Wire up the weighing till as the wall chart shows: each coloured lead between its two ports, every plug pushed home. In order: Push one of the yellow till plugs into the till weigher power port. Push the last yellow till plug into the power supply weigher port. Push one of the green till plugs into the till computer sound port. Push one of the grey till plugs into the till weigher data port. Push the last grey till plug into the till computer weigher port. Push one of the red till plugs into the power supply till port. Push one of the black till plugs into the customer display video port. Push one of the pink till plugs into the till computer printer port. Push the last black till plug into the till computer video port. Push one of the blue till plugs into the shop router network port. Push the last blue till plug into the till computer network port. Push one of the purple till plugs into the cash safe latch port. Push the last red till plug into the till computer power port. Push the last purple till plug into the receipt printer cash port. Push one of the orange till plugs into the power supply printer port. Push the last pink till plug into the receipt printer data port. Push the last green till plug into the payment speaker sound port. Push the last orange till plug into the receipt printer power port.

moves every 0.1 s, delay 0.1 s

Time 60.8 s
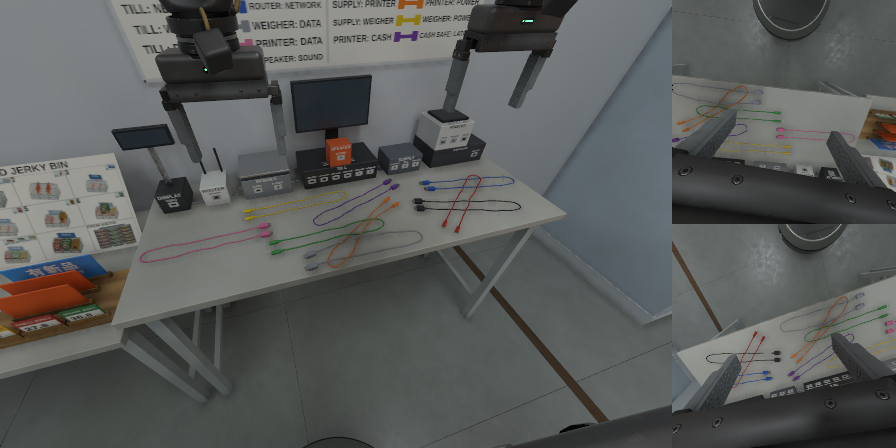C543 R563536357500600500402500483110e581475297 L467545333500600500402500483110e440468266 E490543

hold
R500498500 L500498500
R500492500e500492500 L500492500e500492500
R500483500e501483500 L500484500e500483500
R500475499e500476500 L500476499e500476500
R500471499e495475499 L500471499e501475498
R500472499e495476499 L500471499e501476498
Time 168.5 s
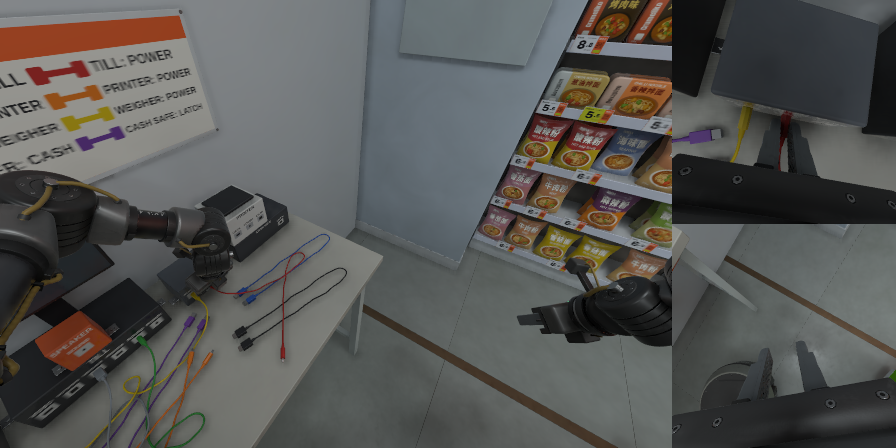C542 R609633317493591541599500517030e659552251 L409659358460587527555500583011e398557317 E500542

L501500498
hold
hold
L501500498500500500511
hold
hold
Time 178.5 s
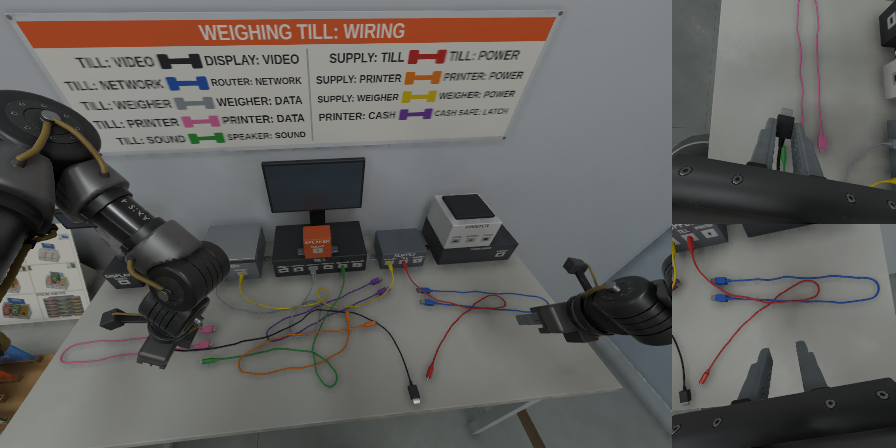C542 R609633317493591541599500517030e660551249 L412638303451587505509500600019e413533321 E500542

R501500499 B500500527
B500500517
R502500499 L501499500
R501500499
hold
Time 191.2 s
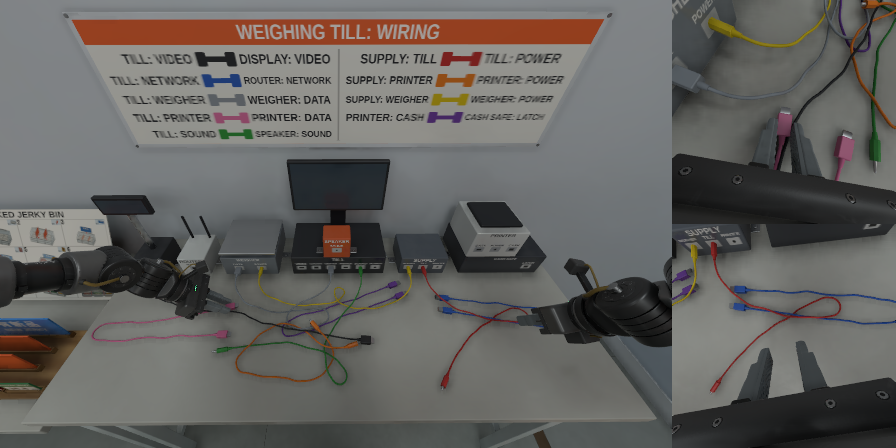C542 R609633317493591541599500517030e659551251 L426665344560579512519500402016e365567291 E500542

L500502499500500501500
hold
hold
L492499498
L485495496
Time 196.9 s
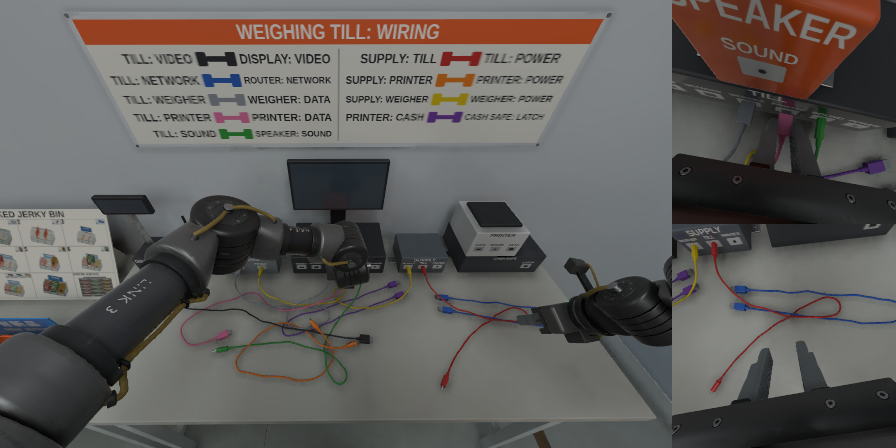C542 R609633317493591542599500517030e659551251 L510658369500581559600500500016e456571321 E500542

L499500513
hold
hold
L499499507
L499499504
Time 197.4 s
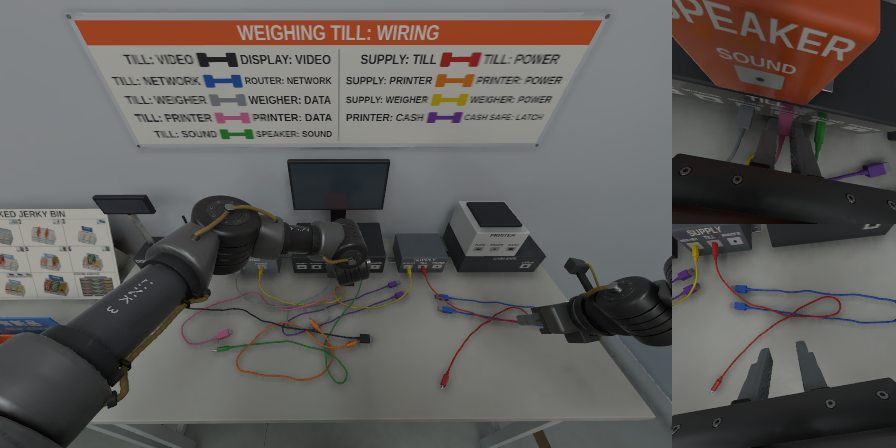C542 R609632317493591542599500517030e659551252 L510658371500581558600500500016e457571322 E500542

L499499501
L499499499
hold
hold
L499499499
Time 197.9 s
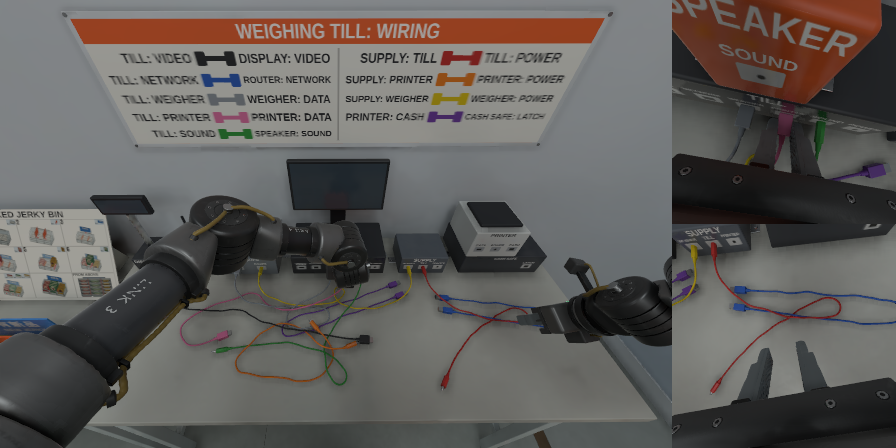C542 R609633317493591541599500517030e659551251 L510658369500580560600500500016e456571321 E500542

L499499498
hold
hold
hold
L500499499500500500500
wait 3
L500500500
hold
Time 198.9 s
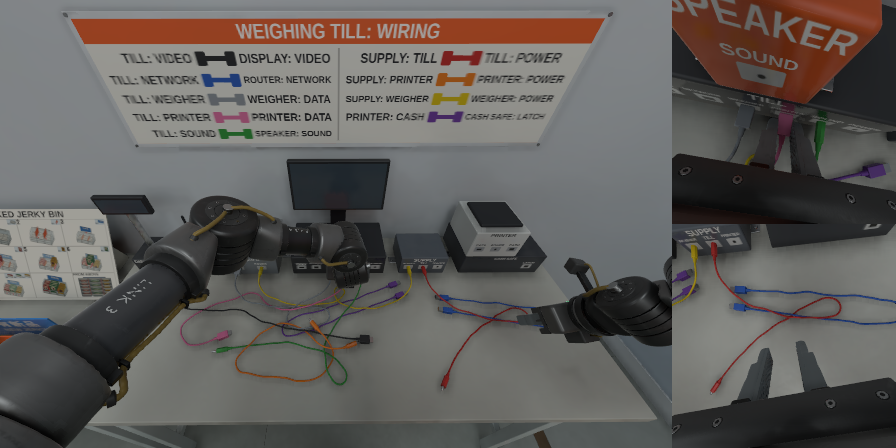C542 R609633317493591541599500517030e659551251 L510658369500580560600500500016e456571321 E500542

hold
hold
L500500500500500500511
hold
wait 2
L499499499
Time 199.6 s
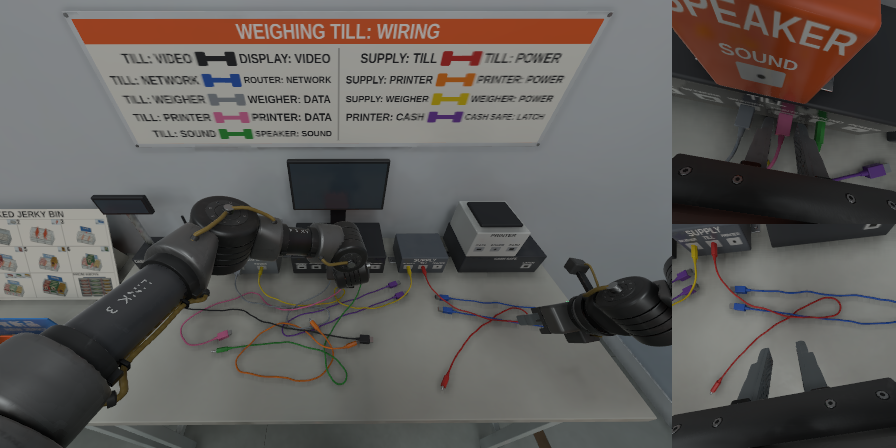C542 R609633317493591541599500517030e659551251 L510658370500580560600500500027e456571321 E500542

L499497497
L499494494500501500500
L500491491500505500500
L501489489499511500504
L502486487499516501500
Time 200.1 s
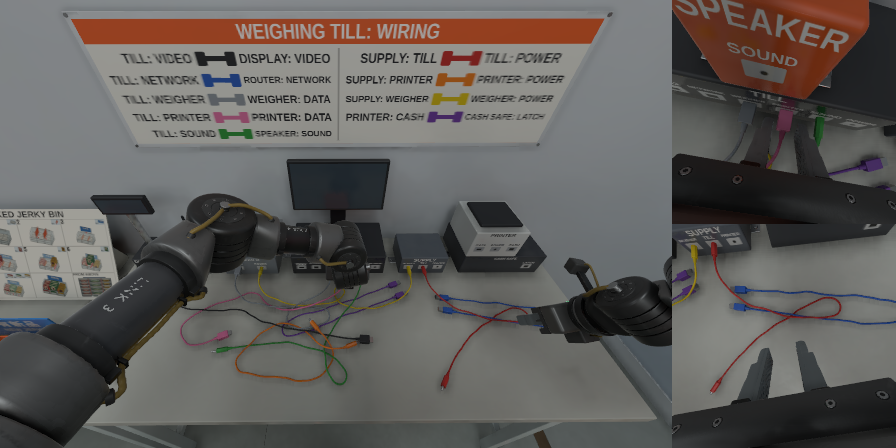C542 R609633317493591541599500517030e659551251 L510656367502580560600500498027e454570322 E500542

L502485484498519501500
L503485481498521500500
L503487479498521500500
L503491477498521500500
L503494476498521501500
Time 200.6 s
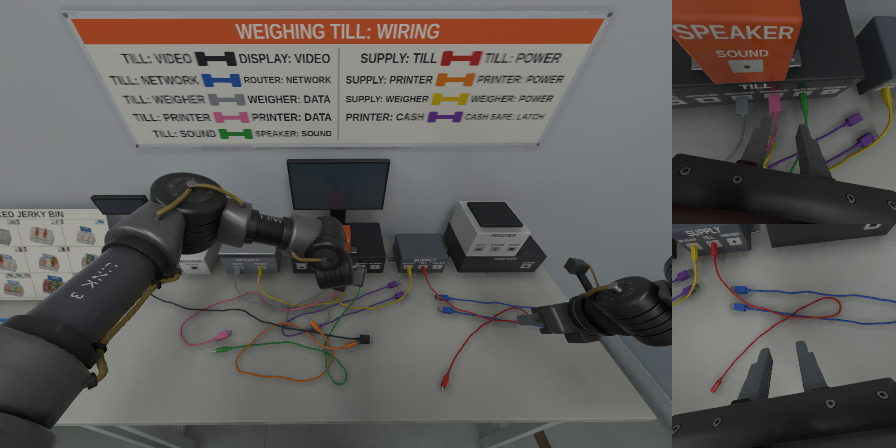C542 R609633317493591541599500517030e659551251 L511650360517581556595500470031e443561324 E500542

L503496475498521501500
L503498475498521501500
L502499475499521500500e482493500
L502500474499521500500
L502501474499521501500
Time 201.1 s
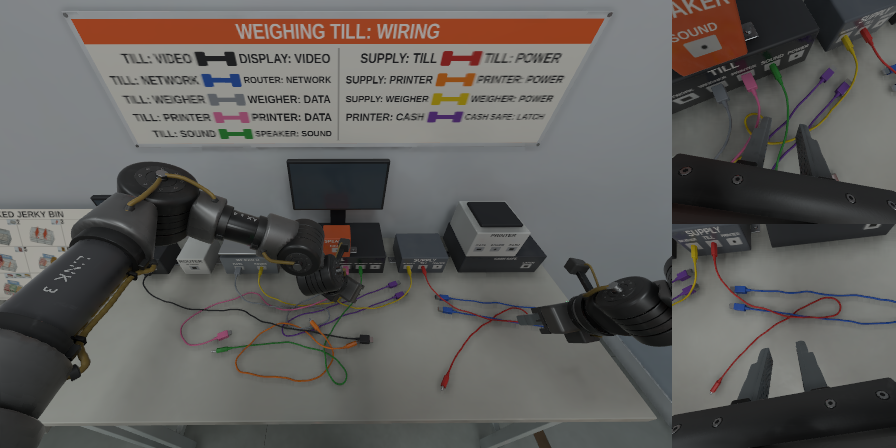C542 R609633317493591541599500517030e659551251 L513647347535583543577500436031e434557325 E500542

L502502474498521501500
L501503474498521501500
L501504474499521501500
L501504474499521501500
L502504474499521501500
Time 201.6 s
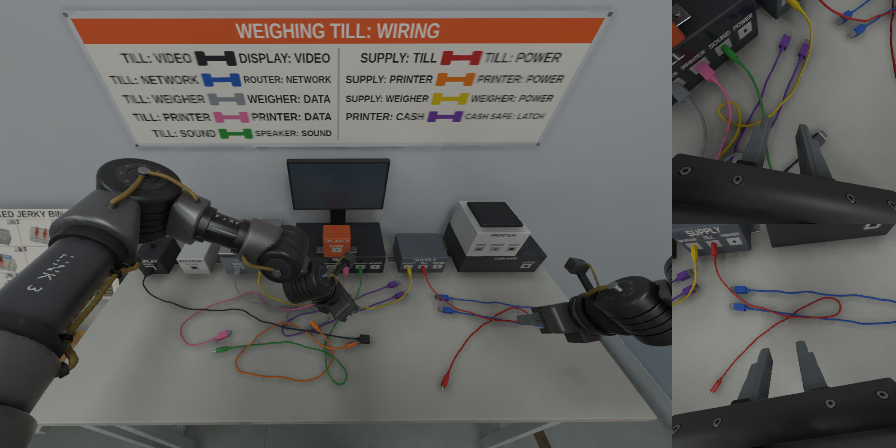C542 R609633317493591541599500517030e659551251 L513648334546584527549500413031e428556325 E500542

L501506474499521502500
L501508476499521502500
L500512481499521502500
L500513488500520501500e503504500
L500512493500517501500e505503500
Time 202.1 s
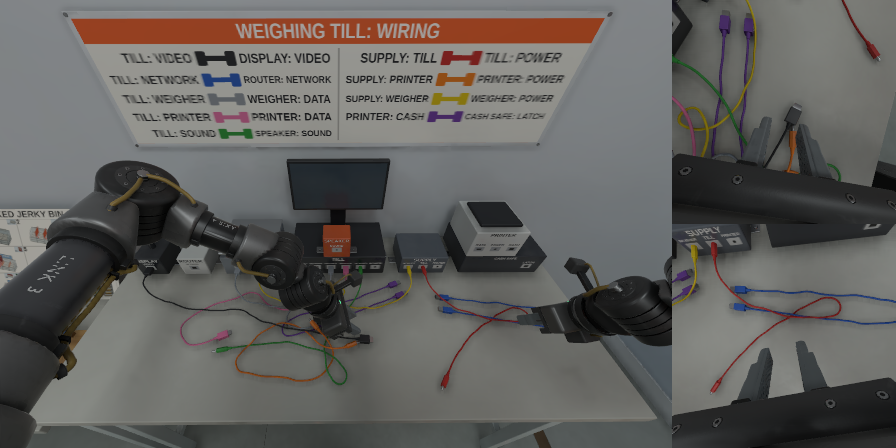C542 R609633317493591541599500517030e659551251 L514652323550586508515500401031e427558324 E500542

L499509496500514501500e504502500
L500505499e502501500
L500502500500503500500e501500500
Le500500500
hold
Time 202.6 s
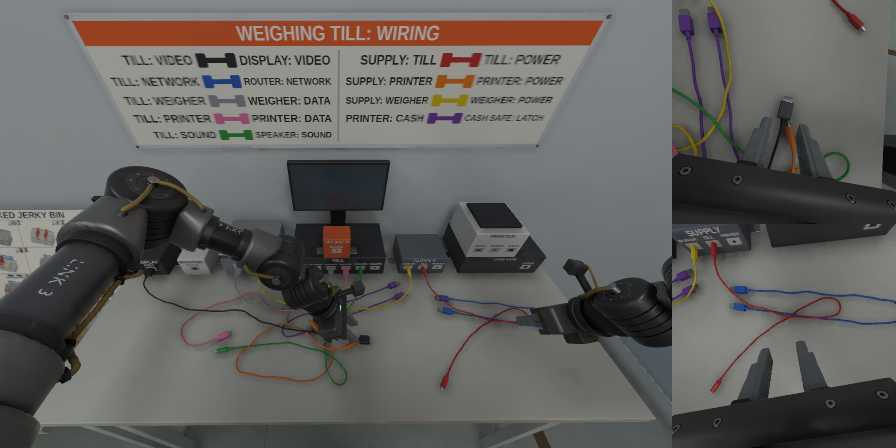C542 R609634317493591541599500517030e659552251 L514657321550587498496500400031e428560324 E500542

hold
L502501500
L507505500
L512509499500501500500
L515513499
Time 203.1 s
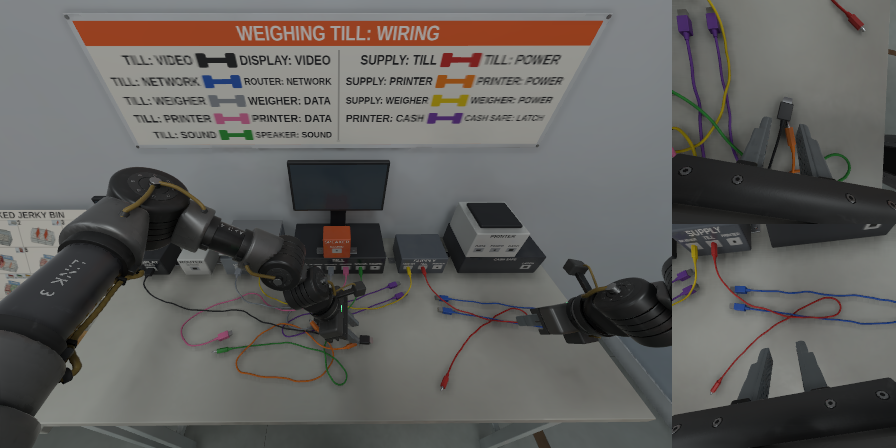C542 R609633317493591541599500517030e659552251 L515657321550587498496500400031e430560324 E500542

L513515499500501500500
L508517500500501500500
L503515500
L501511500
L500506500
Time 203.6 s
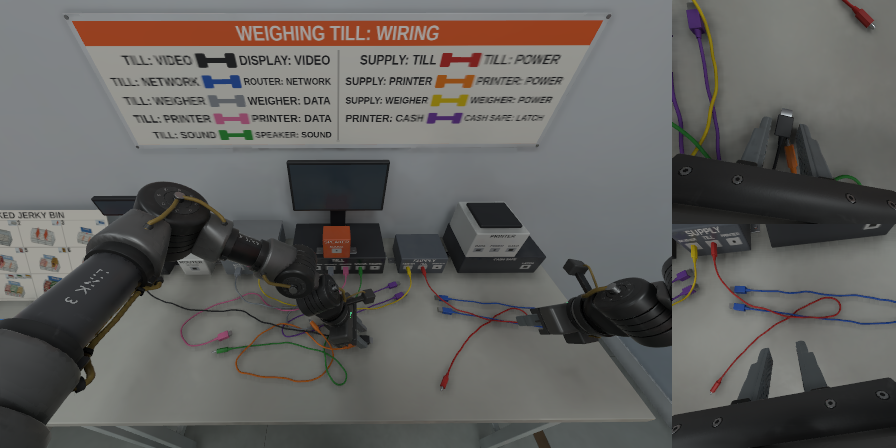C542 R609634317493591541599500517030e659552251 L520665320550587497494500400031e435567324 E500542

hold
hold
L500499500500500500469
hold
hold
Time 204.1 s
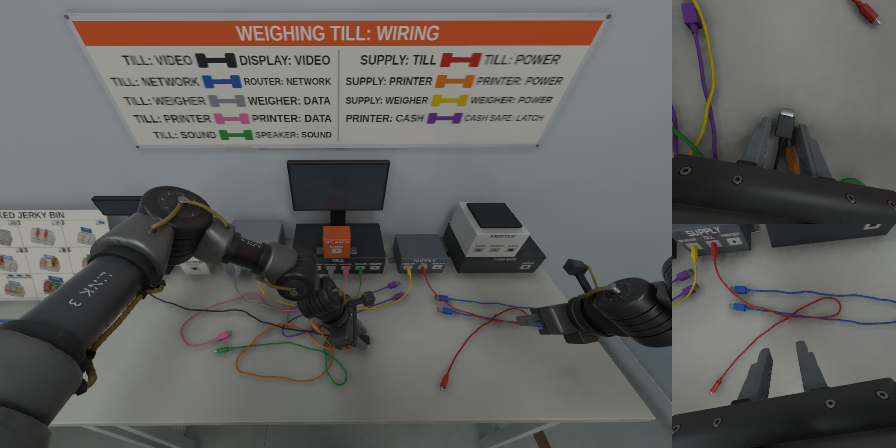C542 R609634317493591541599500517030e659552251 L520666320550587497494500400031e435568324 E500542

hold
hold
hold
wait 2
L499495500
L499489500500499500500
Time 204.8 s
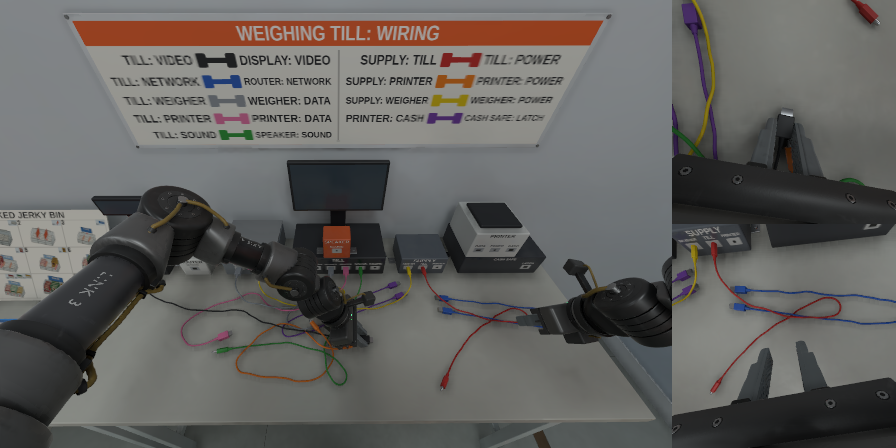C542 R609634317493591541599500517030e659552251 L520666320550587497494500400019e435568324 E500542

L500481501500495500500e497483503
L499475501500490500500
L496469502500484500500
L491467502500481500500
L483470505500479500500
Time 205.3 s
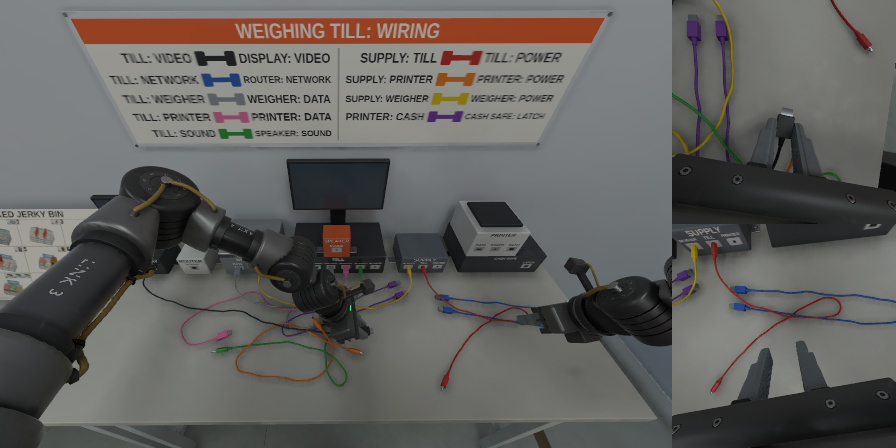C542 R609633317493591541599500517030e659551251 L519654321550587505510500401019e433560325 E500542

L476476508500479500500
L470482512500479500500
L468487515500479500500
L467489519500479500500e480486498
L467491519500479500500
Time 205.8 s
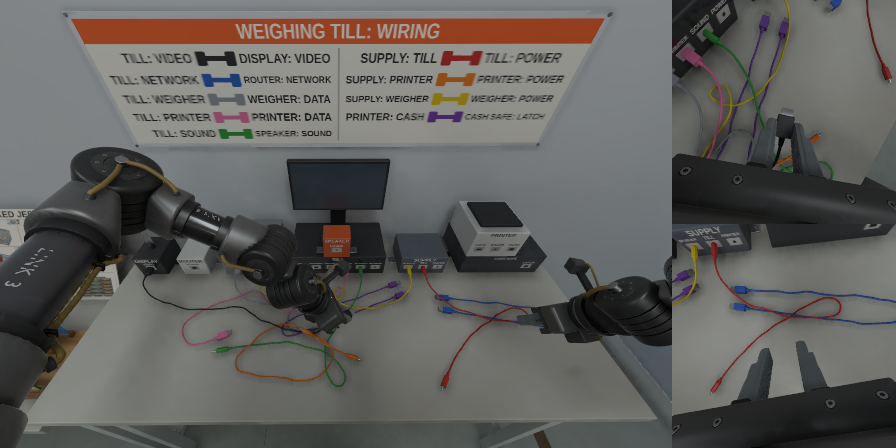C542 R609633317493591541599500517030e659551251 L506644326545586522545500411019e423552324 E500542

L466494519500479501500
L465497520500479501500
L465503519500479500500
L466509518500479500500
L469517516500479500500
